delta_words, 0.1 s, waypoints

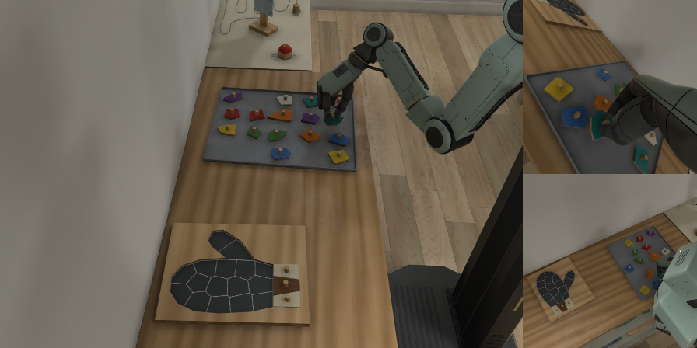R 226 979 1272, -2 100 -1, -94 -2 -35, 1, tips 19 40 148, 22 68 150, 8 53 86, -13 48 77. Base. Camera 1046, 1 70 72, 100 -1 0

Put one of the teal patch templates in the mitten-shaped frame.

R left 58 up 1 near 86 cw 20 close 1t500502500i500497499m500500500r500500500 B500500500
